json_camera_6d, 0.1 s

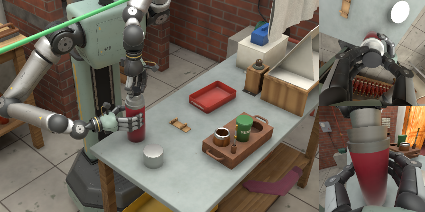R -98 30 1712, 90 -26 34, 43 54 -72, 70, tips 0 -46 145, 23 42 146, 0 42 146, -23 42 147. L -94 -61 1648, -1 80 59, -39 54 -74, 41, tips 0 30 144, 23 -16 146, 0 -28 146, -23 -18 147. Base. Camera 1171, 0 -80 -60
{"right": {"position": [-0.098, 0.030, 1.712], "rotation": [0.001, -0.799, -0.602, 0.431, 0.544, -0.721], "gripper": 0.070, "thumb": [0.000, -0.046, 0.145], "index": [0.023, 0.042, 0.146], "middle": [0.000, 0.042, 0.146], "ring": [-0.023, 0.042, 0.147]}, "left": {"position": [-0.094, -0.061, 1.648], "rotation": [0.920, 0.240, -0.309, -0.391, 0.544, -0.742], "gripper": 0.041, "thumb": [0.000, 0.030, 0.144], "index": [0.023, -0.016, 0.146], "middle": [0.000, -0.028, 0.146], "ring": [-0.023, -0.018, 0.147]}, "base": [0.000, 0.000, 0.000]}

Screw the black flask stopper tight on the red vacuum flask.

{"right": {"position": [-0.098, 0.030, 1.712], "rotation": [-0.001, -0.798, -0.602, 0.432, 0.543, -0.720], "gripper": 0.056, "thumb": [0.000, -0.017, 0.140], "index": [0.023, 0.026, 0.144], "middle": [0.000, 0.026, 0.144], "ring": [-0.023, 0.024, 0.145]}, "left": {"position": [-0.094, -0.061, 1.647], "rotation": [0.618, 0.471, -0.629, -0.786, 0.357, -0.504], "gripper": 0.026, "thumb": [0.000, 0.004, 0.135], "index": [0.023, -0.003, 0.141], "middle": [0.000, -0.014, 0.143], "ring": [-0.023, -0.003, 0.142]}, "base": [0.000, 0.000, 0.000]}
